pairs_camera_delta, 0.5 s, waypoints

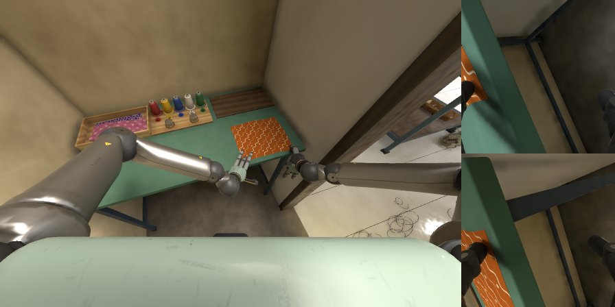R 314 24 815, 3 -20 98, -4 98 20, 102, tips 0 -62 145, 23 103 129, 0 58 147, -23 102 129. L 53 91 776, 26 -10 96, -27 95 17, 124, tips 0 71 145, 23 -102 129, 0 -71 146, -23 -99 132. Base. Head 0 56. Camera 1460, 0 -56 -83

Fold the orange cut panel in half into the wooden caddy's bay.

R: position x=+6 y=+16 z=-9 rotation rx=-0.1 ry=+0.0 rz=+0.1 grip=-15 thumb thumb_x=+0 thumb_y=+7 thumb_z=+1 index index_x=+0 index_y=+0 index_z=+0 middle middle_x=+0 middle_y=+0 middle_z=+0 ring ring_x=+0 ring_y=+0 ring_z=+0 | L: position x=+6 y=+17 z=-9 rotation rx=-0.5 ry=+0.2 rz=+0.4 grip=-15 index index_x=+0 index_y=+0 index_z=+0 middle middle_x=+0 middle_y=+14 middle_z=+3 ring ring_x=+0 ring_y=-4 ring_z=-4 | base forward=+0 left=+0 turn_left=+0.0
